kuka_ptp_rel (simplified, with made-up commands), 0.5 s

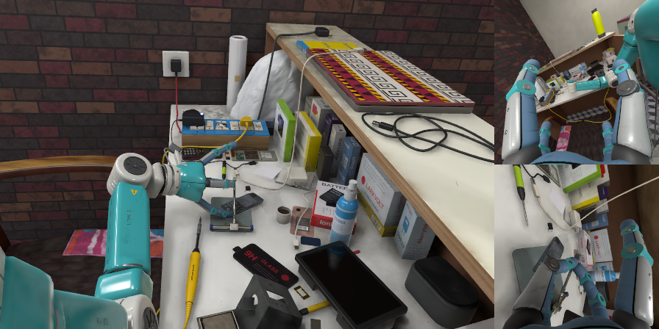R joints 30 16 3 82 -53 -81 132, 558 -538 69, 31 -91 -29, -81 -41 42, 0, tips 0 -7 122, 81 0 119, 0 2 119, -63 0 126. L joints 37 45 -15 137 -82 46 -85, 338 62 326, 8 -99 -7, -95 -10 31, 126, tips 0 73 123, 73 0 123, 0 -73 123, -73 0 123. Torso joints 363. Camera -131 -443 528, 85 -16 -51, -14 -99 7

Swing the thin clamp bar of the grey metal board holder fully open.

R: PTP_REL {A1 -1.69, A2 -0.86, A3 0.07, A4 1.52, A5 -3.61, A6 0.71, A7 7.34}
R: SET_thumb({thumb_x 0.0, thumb_y -7.5, thumb_z 3.2})
R: SET_index({index_x 4.3, index_y 0.0, index_z -2.2})
R: SET_middle({middle_x 0.0, middle_y 10.0, middle_z 6.1})
R: SET_ring({ring_x -3.6, ring_y 0.0, ring_z -2.6})
